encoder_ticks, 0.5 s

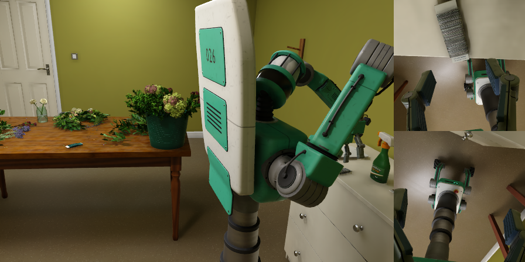R joints 152 -1 47 100 -22 -61 55, 400 -16 1073, 0 0 -100, 0 -100 0, 116. L joints 137 -13 -2 87 14 -51 6, 568 207 946, 0 0 -100, 12 -99 0, 70. Torso joints 263. Base. Camera -423 -905 1474, 23 92 -30, 97 -24 3
3783,2041,2582,3191,1794,1349,2670,116,3611,1899,2028,3035,2206,1472,2112,70,263,0,0,2048

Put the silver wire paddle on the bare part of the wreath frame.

3784,2041,2582,3192,1794,1349,2671,116,3500,1907,2007,2945,2204,1489,2131,70,263,0,0,2048
